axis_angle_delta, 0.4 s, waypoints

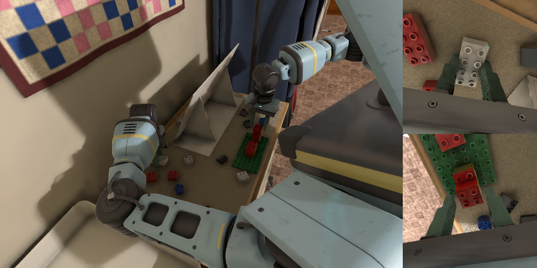R 486 -114 88, 0 1 -100, 90 44 1, 42. L 609 271 46, 0 0 -100, 64 -77 1, 30. Base. Camera 50 396 668, 63 -36 -69, -55 -83 -7

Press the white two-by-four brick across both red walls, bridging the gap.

right position: 2.2 -1.6 2.3; rotation: 0.00 0.00 -1.00 36.3; gripper: 4.7
left position: -7.3 -6.5 4.1; rotation: -0.01 0.02 -1.00 21.5; gripper: 0.0
base: 0.0 0.0 0.0
